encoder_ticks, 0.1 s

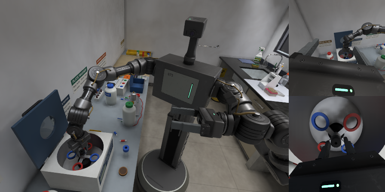R joints 93 21 -127 60 -60 19 43, 642 -302 166, 0 0 -100, -100 -1 0, 43. L joints 69 46 -23 115 -56 8 -104, 548 158 644, 41 -91 -7, -87 -37 -32, 110. Torso joints 863. Base. Camera 890 264 940, -69 -46 -56, -59 80 7
3107,2284,604,2733,1371,2270,2542,43,2829,2569,1791,3361,1408,2141,866,110,863,0,0,2048

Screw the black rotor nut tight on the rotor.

3106,2284,605,2732,1371,2267,2203,43,2828,2569,1791,3361,1408,2141,865,110,863,0,0,2048
